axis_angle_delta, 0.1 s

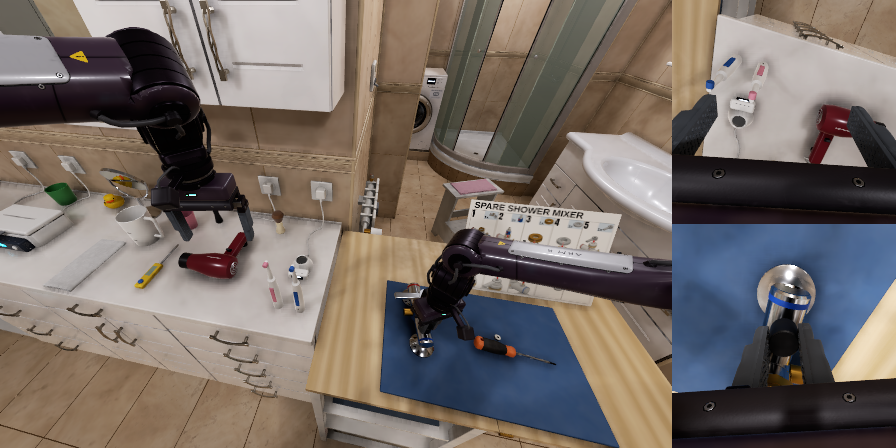R 449 -243 97, 0 1 -100, -28 96 1, 22. L 486 225 401, 0 0 -100, 0 100 0, 110. Base. Camera 141 -1 731, 75 0 -66, 0 -100 0

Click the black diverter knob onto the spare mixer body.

right position: 0.0 0.0 -0.2; rotation: -0.84 -0.53 -0.07 0.4; gripper: 0.0
left position: 0.0 0.0 0.0
base: 0.0 0.0 0.0
